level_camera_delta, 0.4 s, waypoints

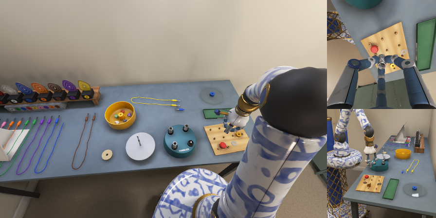R 324 604 344, -1 100 1, 68 0 73, 16, tips 0 -15 146, 14 8 146, -15 8 146. Base. Head 19 52. Camera 753, 0 79 61, 100 0 0

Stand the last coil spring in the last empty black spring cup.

R339482465499500500485t500507497i491495496m509495496 B500500500
